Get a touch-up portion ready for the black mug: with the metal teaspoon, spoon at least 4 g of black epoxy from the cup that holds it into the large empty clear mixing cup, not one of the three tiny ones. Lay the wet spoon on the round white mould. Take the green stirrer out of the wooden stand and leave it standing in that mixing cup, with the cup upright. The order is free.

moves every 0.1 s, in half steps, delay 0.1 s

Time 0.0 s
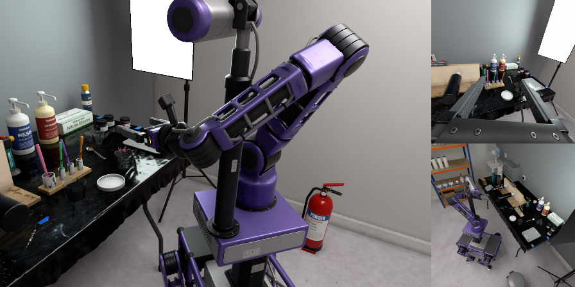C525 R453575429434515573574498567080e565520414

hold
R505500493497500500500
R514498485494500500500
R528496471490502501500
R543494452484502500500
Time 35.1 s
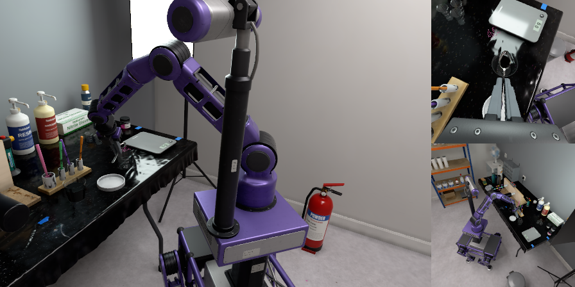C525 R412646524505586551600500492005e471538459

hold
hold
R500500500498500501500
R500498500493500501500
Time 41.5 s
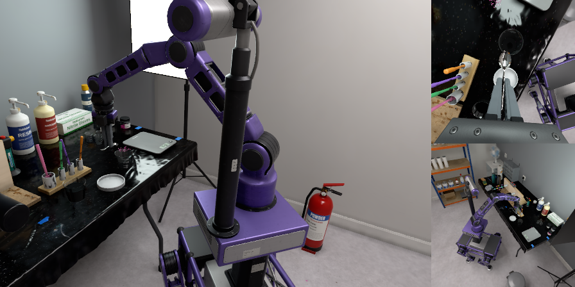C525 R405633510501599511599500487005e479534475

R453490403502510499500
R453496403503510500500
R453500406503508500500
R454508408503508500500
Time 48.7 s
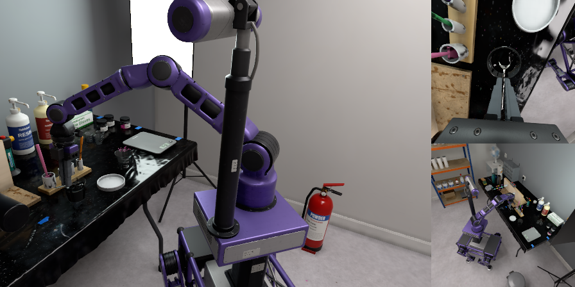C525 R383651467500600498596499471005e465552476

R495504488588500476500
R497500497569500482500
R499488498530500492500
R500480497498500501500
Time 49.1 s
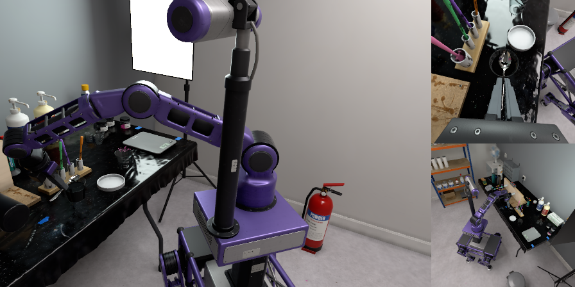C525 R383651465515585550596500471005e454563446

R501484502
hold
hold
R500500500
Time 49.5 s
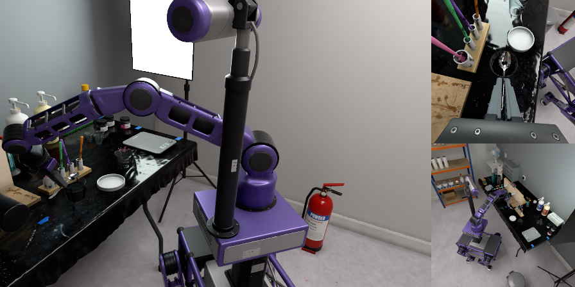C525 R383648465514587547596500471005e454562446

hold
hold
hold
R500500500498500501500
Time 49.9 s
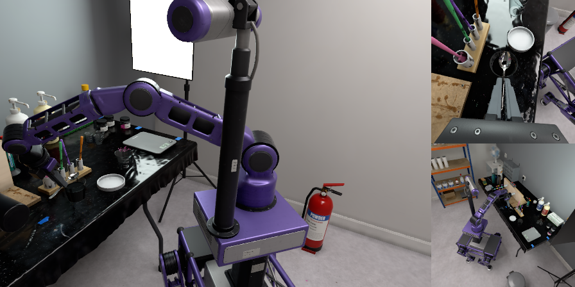C525 R383648465514587547596500471005e454562446

R499500498491500502500
R499500498481500506500
R500502500468500509500
R500500500455500513500
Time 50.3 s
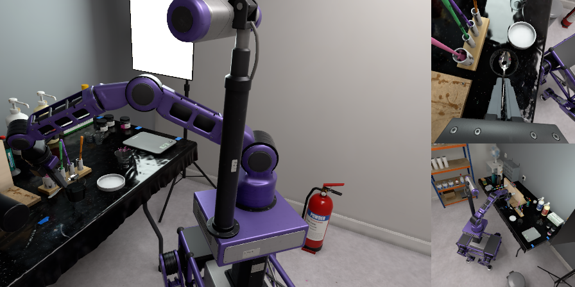C525 R382649465511591539596500471005e455559449

R500500503451500514500
R501500507449500515500
R502502509449500515500
R502502511449500515500
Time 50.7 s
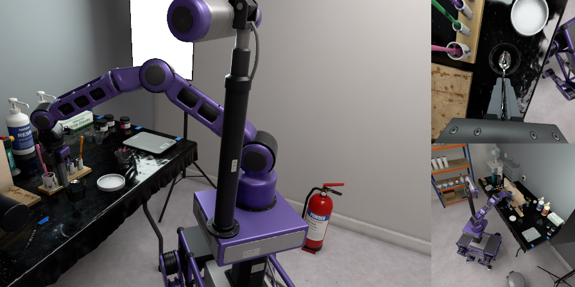C525 R383649465501600504596500471005e461552466

R503506513449500515500
R504508517451500514500
R504508520452500515500
R506510522452500515500
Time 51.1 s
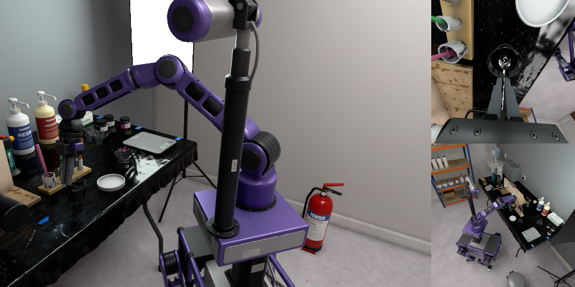C525 R384650468491594468596500471005e468553486

R504508517462500512500
R503506513474500507500
R501502504487500503500
hold
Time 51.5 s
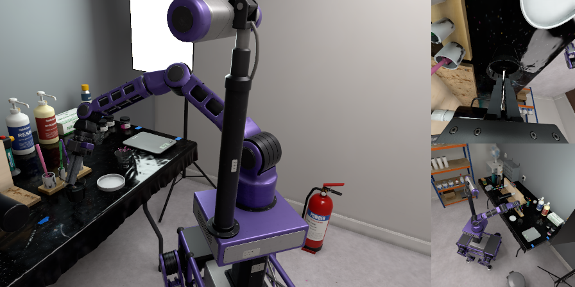C525 R385652472484583446596500471005e474562502

hold
hold
hold
R500500500
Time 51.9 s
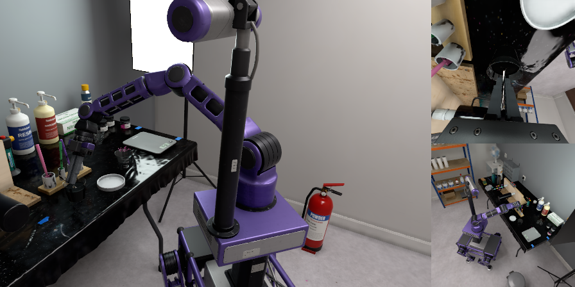C525 R384652472484582446596500471005e474563503

R499498496513500497500
R497492487533500490500
R495490476558500481500
R493490474578500477500
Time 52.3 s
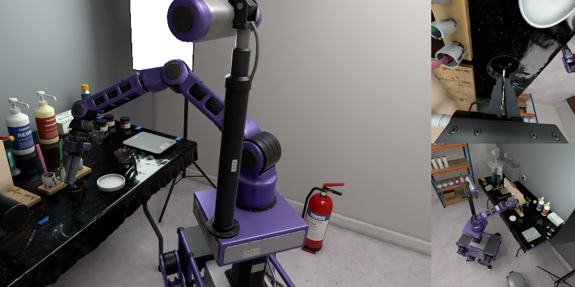C525 R384651470488591460596499471005e472558497

R493490477591500474500
R496492483594500471500
R495494486587500475500
R496498493569500482500
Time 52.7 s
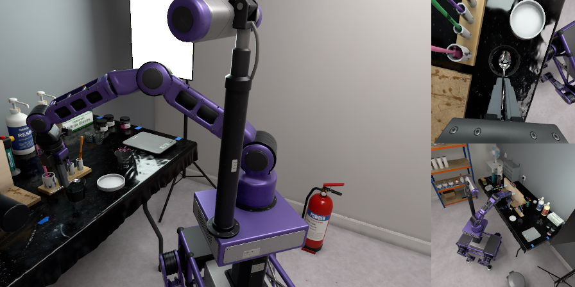C525 R383649465508597522596499471005e460553463

R500498500546500489500
R501500502522500494500
hold
hold
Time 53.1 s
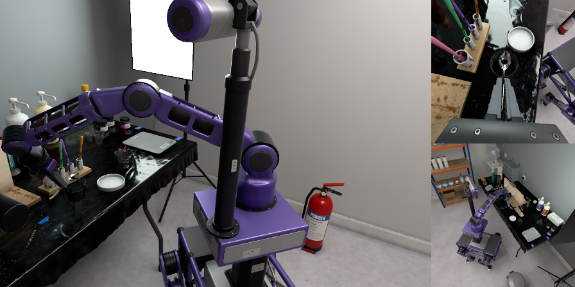C525 R382649465514586548596500471005e454562446

hold
R500500500
hold
hold
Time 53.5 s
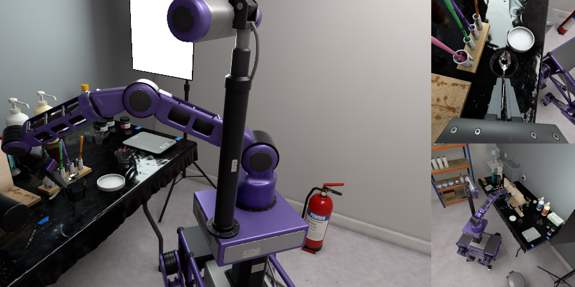C525 R382649465515586548596500471005e454562446

hold
R500500500490500504500
R499498498477500507500
R500498500468500509500
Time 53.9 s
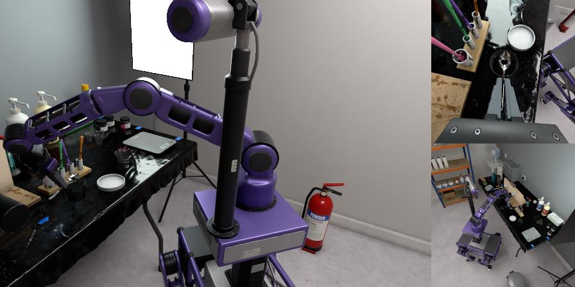C525 R382649465513589544596500471005e455561447

R500498500464500510500
R500500503462500512500
R501500504462500512500
R501502507462500512500
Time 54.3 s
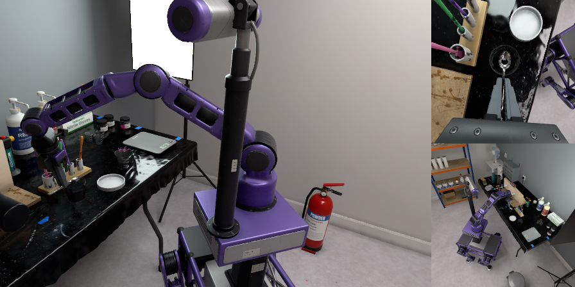C525 R383649465506598519596500471005e459554458

R501500507462500512500
R502502509462500512500
R502504511462500512500
R503506513461500510500
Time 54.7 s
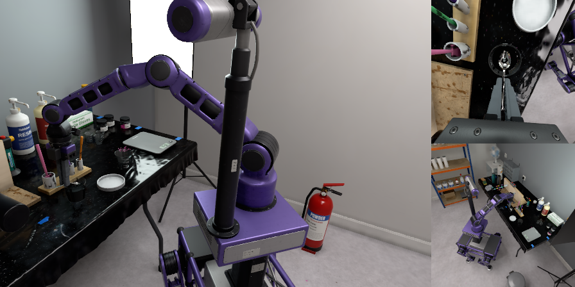C525 R383649467497600491596500471005e464551473

R503506513461500510500
R503508513464500510500
R503508513465500512500
R503508513467500510500
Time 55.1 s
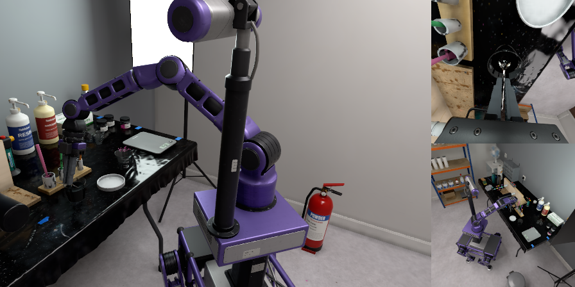C525 R384651469489593464596500471005e469554489

R503506513471500509500
R501504507483500504500
R501502502497500500500
R499498493517500496500
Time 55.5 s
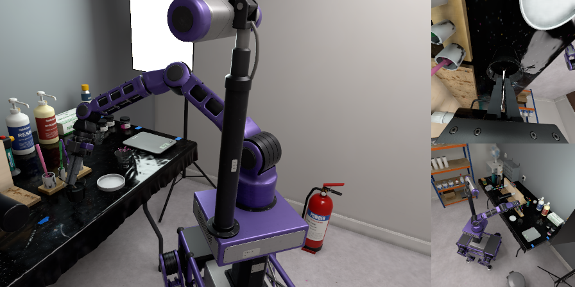C525 R384652471485585449596500471005e473561501

R498496489532500491500
R497496487538500488500
R496496490538500488500
R496494490538500488500
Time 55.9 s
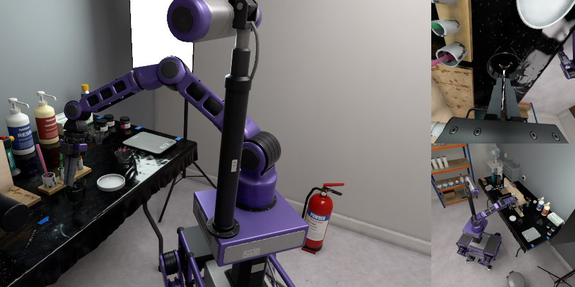C525 R384652469491595469596500471005e470555490

R496496490538500488500
R496500490538500488500
R498500489539500490500
R498500489539500490500
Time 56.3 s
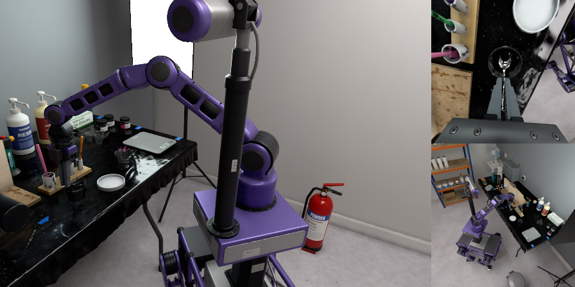C525 R383651467499600496596500471005e464552475

R498502491538500488500
R499504493538500488500
R499502493538500488500
R499502493538500488500
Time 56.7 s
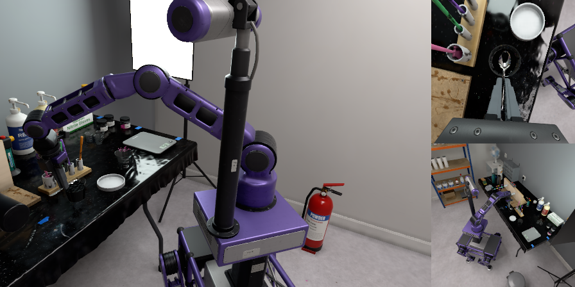C525 R383651465507597524596500471005e459554459

R499500496536500490500
R500492500526500493500
R501488502513500497500
R501490502
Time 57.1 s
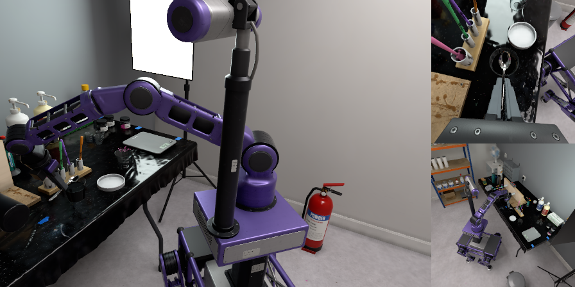C525 R382650465513588545596500471005e455561447

R499496498502500499500
R500500500
hold
R500500500
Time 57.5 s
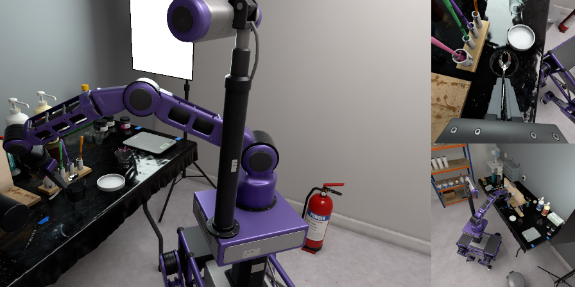C525 R383649465514588546596500471005e454562446

hold
hold
hold
hold
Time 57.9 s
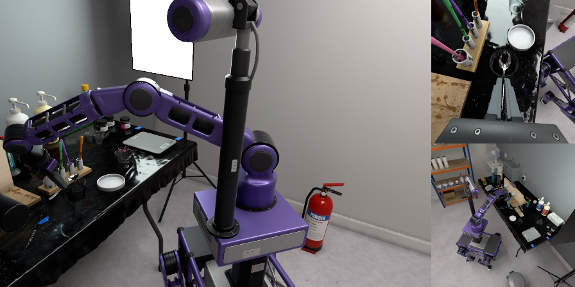C525 R382649465514588546596500471005e454562447

hold
hold
hold
hold
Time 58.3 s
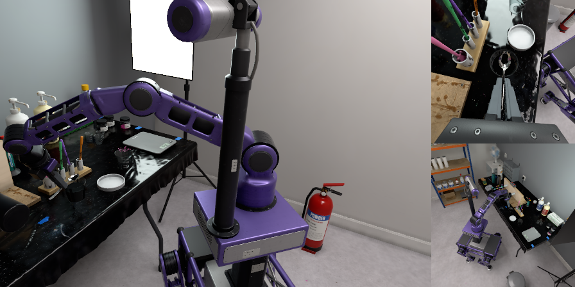C525 R382649465514588546596500471005e454562447

hold
hold
R500496500
R501492502
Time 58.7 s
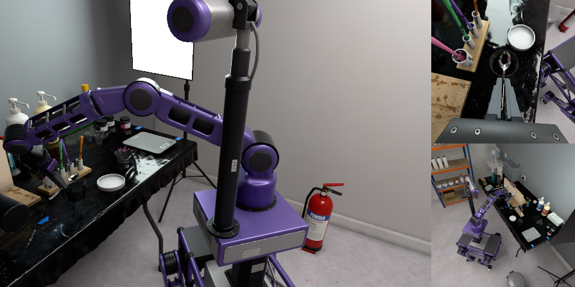C525 R382649465514588546596500471005e454562447

R504486507
R509482519500498500500
R515482532500496500500
R523484544500496500500
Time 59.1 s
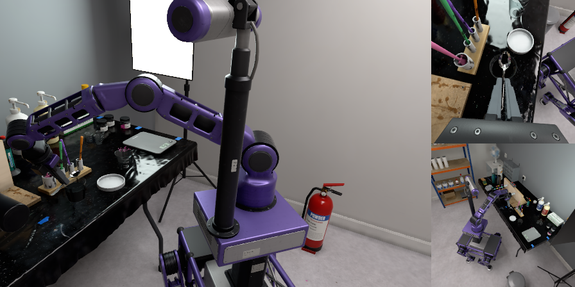C525 R384646468513588546596500472005e456559448

R531490563500494500500
R537494576500492500500
R540498582500492500500
R540500582500492500500
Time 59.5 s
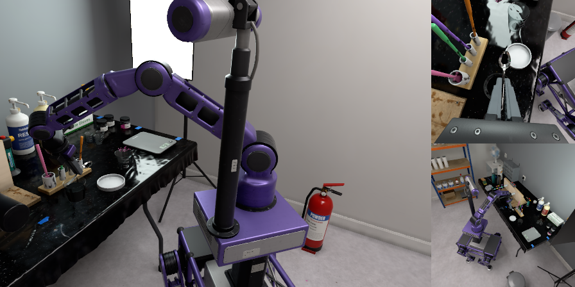C525 R391644482511588547597500477005e461550454

R540502582500492500500
R540502582500492500500
R541502584500492500500
R544500587500492500500
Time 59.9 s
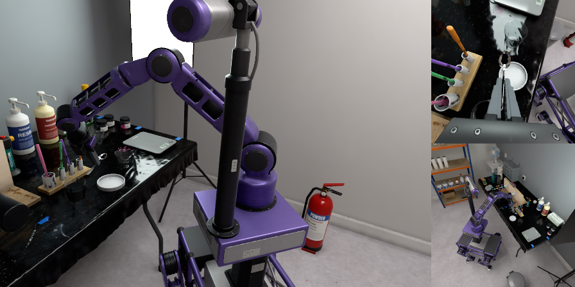C525 R400645500508588547598500483005e467543462

R541500584500492500500
R537502576500492500500
R531500566502492499500
R526500554502494499500
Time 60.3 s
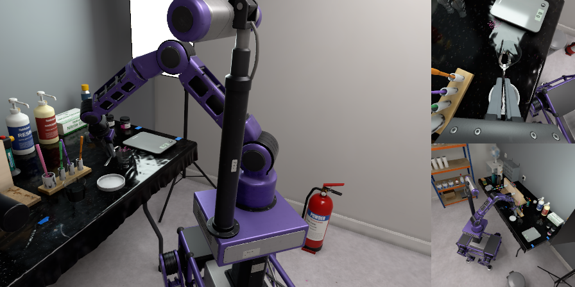C525 R409645517505588547599500489005e474538470

R519500537
R511500522500498500500
R505500509
hold
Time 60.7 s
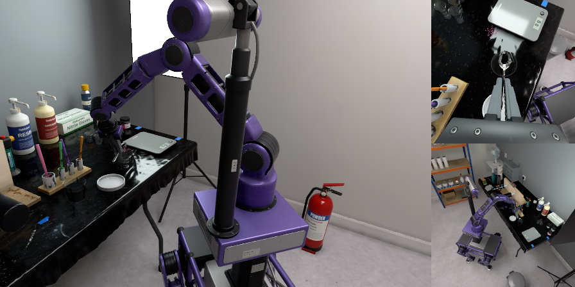C525 R412645524504588548600500492005e476537474

R500500500
hold
R500500500498500501500
R500498500493500501500
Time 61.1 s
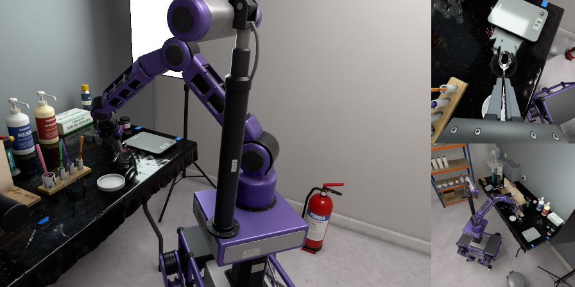C525 R412645524504588548600500492005e476537474

R500496500486500502500
R500492500473500502500
R502490499460500503500
R500488500456500504500
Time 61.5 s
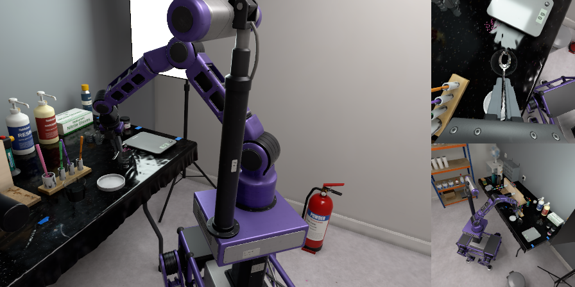C525 R412644524503594534600500492005e479536479

R498488501453500504500
R501488504451500505500
R501488507449500505500
R501488507449500505500
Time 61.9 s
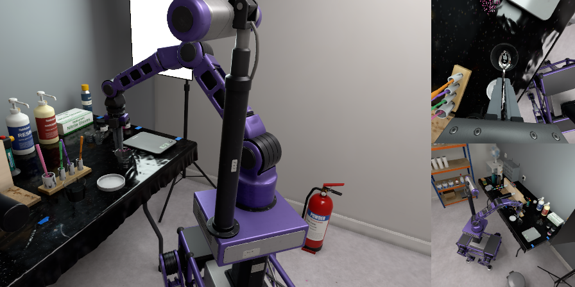C525 R413642525500600500600500491005e486540494

R501490510450500504500
R502492511451500505500
R502494511454500505500
R503496513456500504500
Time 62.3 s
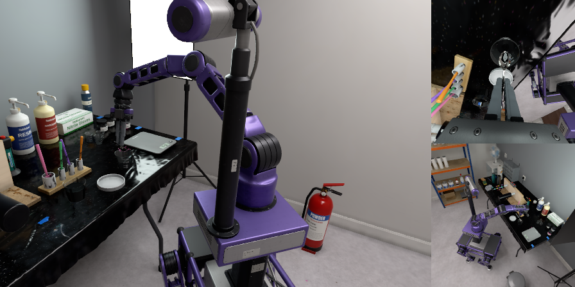C525 R413640526496593464600501492005e489552509

R502496511457500503500
R501498510467500502500
R502500506479500503500
R501500502490500501500
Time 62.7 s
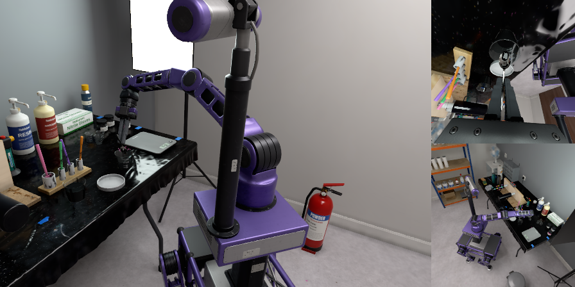C525 R413639529494580440600501492005e487569518

hold
hold
hold
hold
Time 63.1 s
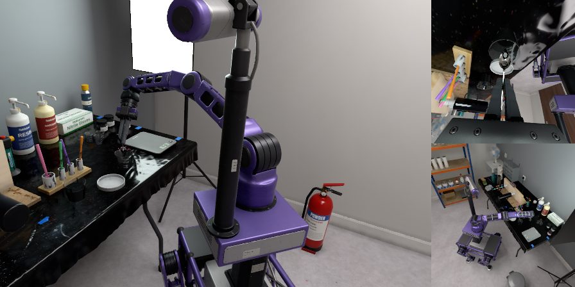C525 R413639529494578438600501491005e486572519

hold
hold
hold
hold
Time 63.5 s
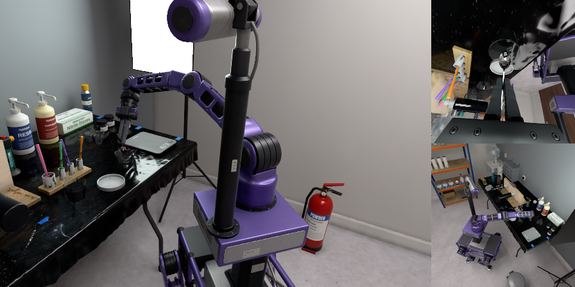C525 R413639529494578438600501491005e486572519

hold
hold
hold
hold
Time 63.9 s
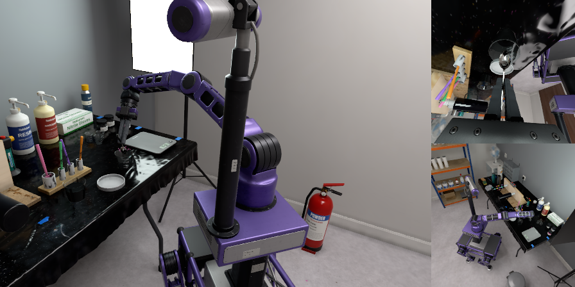C525 R413639529494578438600501491005e486572519

hold
R500500497507500499500
R499502493520500499500
R497502487536500498500
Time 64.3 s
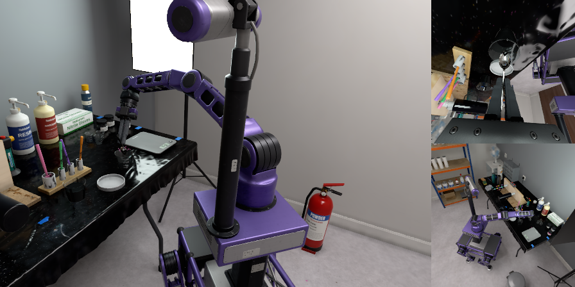C525 R413639529495580441600500491005e487570518

R497504484549500495500
R498506483559500494500
R497508484561500494500
R496504483559500494500
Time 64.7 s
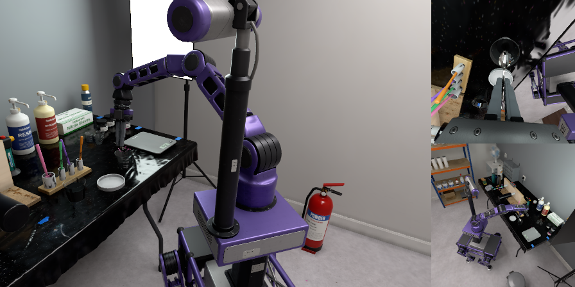C525 R413640525498597474600500492005e488551508

R490496477551502495500
R483476462537504497500
R474462446523504499500
R465460427511506498500
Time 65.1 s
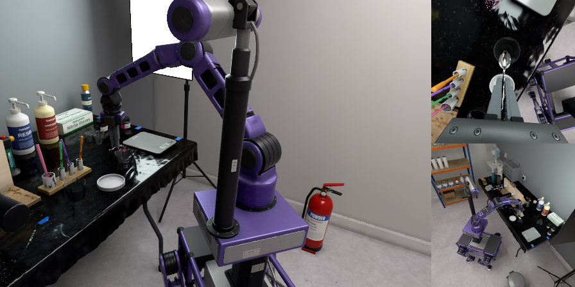C525 R410637519500600507599500490005e485538491

R456466411504510499500
R453478406503510497500
R453490406502508499500
R453498406503510500500
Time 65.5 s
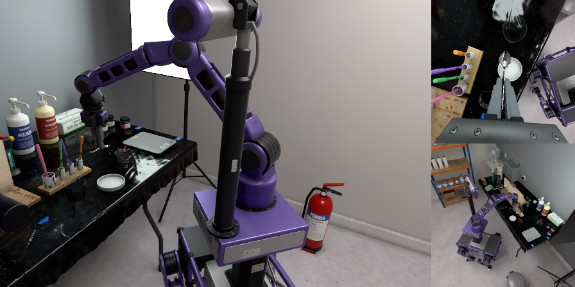C525 R400631500502599512599500483005e480536480

R454500405503510500500
R454506408503508500500
R456516411502508499500
R459530419502508499500
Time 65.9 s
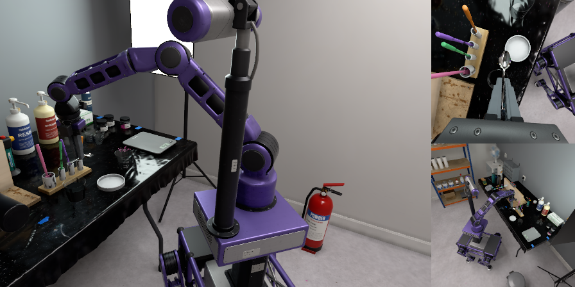C525 R390632480503599514597500477005e472540470

R465540430503508500500
R475536450
R484524469501502502500
R492512485500502500500
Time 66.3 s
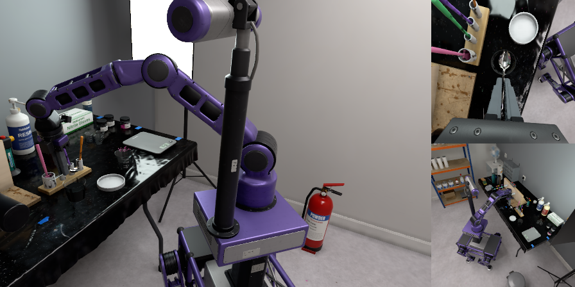C525 R383639466504599515596500472005e464548463

hold
R500500500
hold
hold
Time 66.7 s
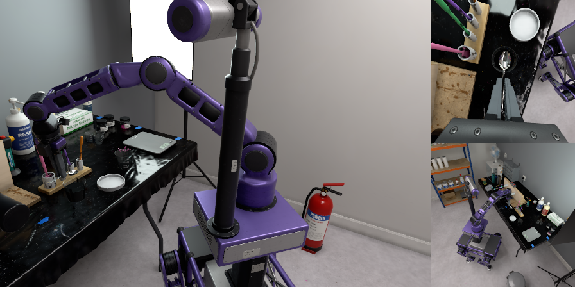C525 R382640465504599515596500471005e462549462

hold
hold
hold
hold
